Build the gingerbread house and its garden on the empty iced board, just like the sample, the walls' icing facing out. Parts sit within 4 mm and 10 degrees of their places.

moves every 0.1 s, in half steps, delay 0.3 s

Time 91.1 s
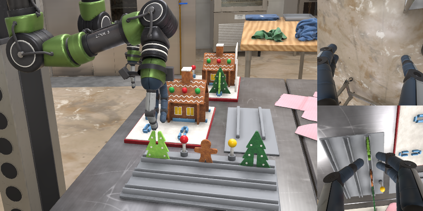C519 R492584453501600505524495597024t500479645i512520646m488519646e413545485 L469619682515592536464539415126t500575645i512426647m488426647e435545598

R498532501t500503500i500496500m500497500
R498544501t500504500m500496500
R497546499i500496500
R496538499t500504500i500496500m500496500
R496532499t500504500i500496500m500496500
Rt500504500i500496500m500496500
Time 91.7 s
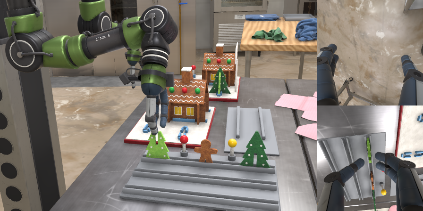C519 R492589453501600505524495597019t500481645i512517646m488517646e412545486 L469619682515592536464539415126t500575645i512426647m488426647e435545598

R498508501t500504500i500495500m500496500
Rt500504500i500495500m500496500
Rt500504500i500495500m500496500
Rt500504500i500495500m500496500
Rt500499500i500499500m500496500
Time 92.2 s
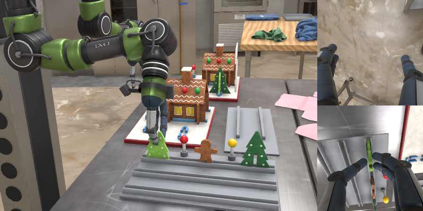C519 R492594453501600505524495597008t500487645i512511646m488512646e411545486 L469619682515592536464539415126t500575645i512426647m488426647e435545598

Rt500501499i500498499m500499499
Rt500506498i500496498m500497499
Rt500511496i500493497m500495498
Rt500511495i500492496m500493497
Rm500492497
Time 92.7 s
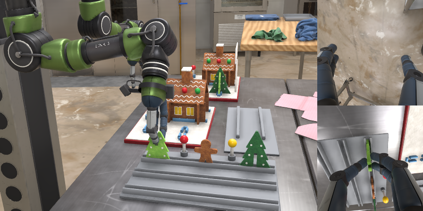C519 R492594453501600505524495597003t500488645i512508647m488509646e411545486 L469619682515592536464539415126t500575645i512426647m488426647e435545598

Rt500509496i500491497
R497486499i500491497
R499462498
R505436509500486500500
R514418529500460500500
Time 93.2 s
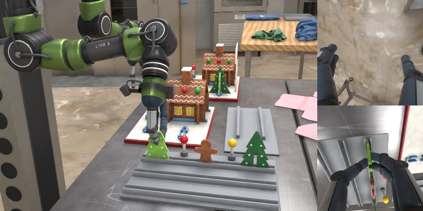C519 R492594453501600505524495597001t500490645i512508646m488508646e411545486 L469619682515592536464539415126t500575645i512426647m488426647e435545598

R524424549500436500500
R530448560500422500500
R532478565501418502500
R533502565500416500500
R533516565502416499500
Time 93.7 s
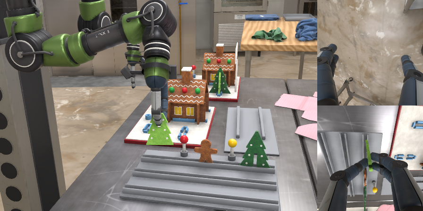C519 R495581458500600505500495600001t500490645i512508647m488508646e412545486 L469619682515592536464539415126t500575645i512426647m488426647e435545598

R533522565502414499500
R532522565502414499500
R532522567502416499500
R532522565502418499500
R530522561504420499500
